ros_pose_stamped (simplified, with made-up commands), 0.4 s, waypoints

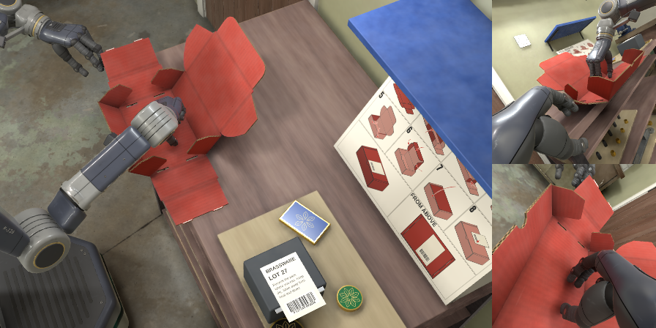R 517 -5 779, 25 -2 -97, 17 98 3, 32, tips 15 23 125, 24 71 125, 6 70 125, -10 40 66, -22 39 59. L 409 253 792, 31 -53 -79, -63 51 -58, 46, tips 16 -25 126, 23 -87 128, 6 -86 126, -10 -40 62, -21 -40 56. Base. Camera 320 -788 1878, 24 48 -84, 90 -44 0
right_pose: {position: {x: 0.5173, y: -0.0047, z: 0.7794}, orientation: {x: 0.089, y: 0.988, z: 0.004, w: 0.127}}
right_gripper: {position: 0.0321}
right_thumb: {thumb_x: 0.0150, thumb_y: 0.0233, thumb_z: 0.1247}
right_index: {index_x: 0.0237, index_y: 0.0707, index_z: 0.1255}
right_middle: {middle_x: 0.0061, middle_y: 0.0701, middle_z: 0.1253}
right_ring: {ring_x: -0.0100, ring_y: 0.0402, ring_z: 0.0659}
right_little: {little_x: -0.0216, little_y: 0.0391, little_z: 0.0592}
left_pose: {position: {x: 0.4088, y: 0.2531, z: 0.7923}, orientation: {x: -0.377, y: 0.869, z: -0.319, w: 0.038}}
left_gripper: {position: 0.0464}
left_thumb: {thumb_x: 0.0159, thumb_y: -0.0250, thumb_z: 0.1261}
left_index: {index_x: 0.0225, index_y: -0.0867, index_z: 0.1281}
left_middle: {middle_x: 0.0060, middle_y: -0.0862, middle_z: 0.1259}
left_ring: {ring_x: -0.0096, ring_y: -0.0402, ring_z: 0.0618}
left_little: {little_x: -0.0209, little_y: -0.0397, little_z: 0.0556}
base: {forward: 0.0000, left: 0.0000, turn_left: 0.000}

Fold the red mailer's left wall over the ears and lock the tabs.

right_pose: {position: {x: 0.5143, y: -0.0065, z: 0.7650}, orientation: {x: 0.086, y: 0.989, z: -0.011, w: 0.120}}
right_gripper: {position: 0.0363}
right_thumb: {thumb_x: 0.0151, thumb_y: 0.0233, thumb_z: 0.1247}
right_index: {index_x: 0.0259, index_y: 0.0791, index_z: 0.1269}
right_middle: {middle_x: 0.0061, middle_y: 0.0700, middle_z: 0.1253}
right_ring: {ring_x: -0.0101, ring_y: 0.0403, ring_z: 0.0656}
right_little: {little_x: -0.0213, little_y: 0.0391, little_z: 0.0592}
left_pose: {position: {x: 0.4141, y: 0.1843, z: 0.8215}, orientation: {x: -0.502, y: 0.762, z: -0.405, w: 0.063}}
left_gripper: {position: 0.0683}
left_thumb: {thumb_x: 0.0148, thumb_y: -0.0046, thumb_z: 0.1247}
left_index: {index_x: 0.0236, index_y: -0.0892, index_z: 0.1252}
left_middle: {middle_x: 0.0069, middle_y: -0.0892, middle_z: 0.1253}
left_ring: {ring_x: -0.0096, ring_y: -0.0407, ring_z: 0.0649}
left_little: {little_x: -0.0209, little_y: -0.0396, little_z: 0.0577}
base: {forward: 0.0000, left: -0.0001, turn_left: 0.000}
